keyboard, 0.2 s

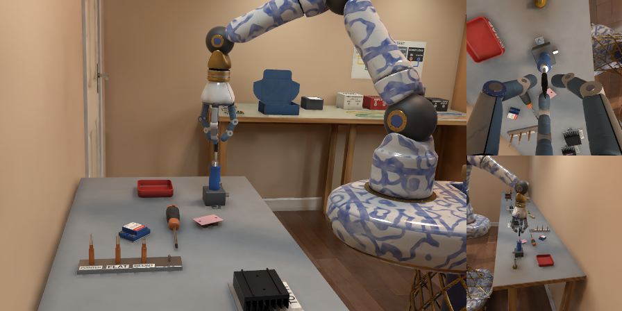R -31 269 1262, 1 100 0, 80 0 -60, 25, tips 0 -21 147, 18 10 147, -18 10 147. Base. Camera 458, 1 25 97, 100 -5 0

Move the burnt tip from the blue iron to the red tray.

> d1 f11 x1
